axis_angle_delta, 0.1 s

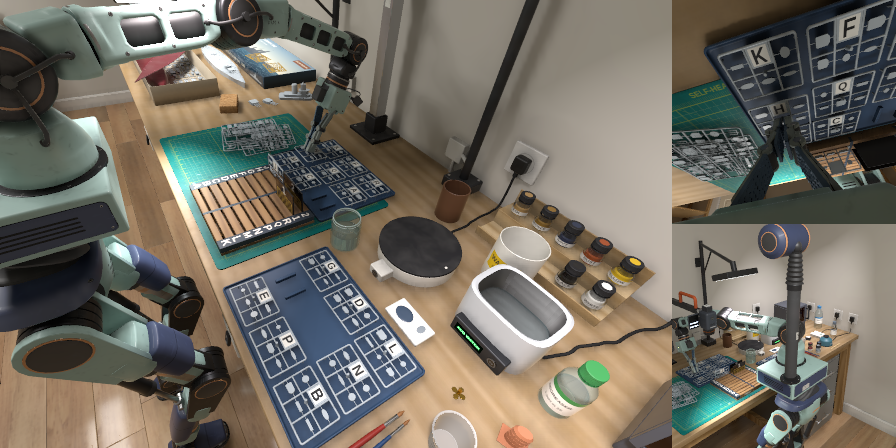R 585 191 831, -42 0 -91, -1 -100 0, 3. Base. Camera 162 -589 1338, 42 60 -68, 85 -52 6

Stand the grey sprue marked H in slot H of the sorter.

position: -0.1 -1.2 2.8; rotation: 0.65 -0.71 0.26 0.1; gripper: 0.0
base: 0.0 0.0 0.0
